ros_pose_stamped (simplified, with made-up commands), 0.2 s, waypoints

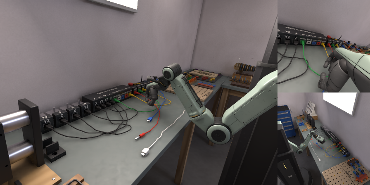R 112 -577 55, 10 -12 -99, -68 -73 2, 8, tips 22 37 129, 24 76 130, 8 52 89, -14 48 79. Base. Camera 888 -149 425, -79 -51 -33, -57 82 9
pose: {position: {x: 0.1121, y: -0.5774, z: 0.0546}, orientation: {x: 0.928, y: -0.365, z: 0.069, w: 0.038}}
gripper: {position: 0.0084}
thumb: {thumb_x: 0.0218, thumb_y: 0.0367, thumb_z: 0.1285}
index: {index_x: 0.0237, index_y: 0.0760, index_z: 0.1302}
middle: {middle_x: 0.0083, middle_y: 0.0523, middle_z: 0.0895}
ring: {ring_x: -0.0135, ring_y: 0.0481, ring_z: 0.0793}
base: {forward: 0.0000, left: 0.0000, turn_left: 0.000}

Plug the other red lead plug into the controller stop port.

pose: {position: {x: 0.1494, y: -0.5433, z: 0.0555}, orientation: {x: 0.956, y: -0.279, z: 0.084, w: 0.026}}
gripper: {position: 0.0078}
thumb: {thumb_x: 0.0213, thumb_y: 0.0373, thumb_z: 0.1284}
index: {index_x: 0.0237, index_y: 0.0759, index_z: 0.1302}
middle: {middle_x: 0.0082, middle_y: 0.0524, middle_z: 0.0896}
ring: {ring_x: -0.0136, ring_y: 0.0481, ring_z: 0.0794}
base: {forward: 0.0001, left: 0.0000, turn_left: -0.001}
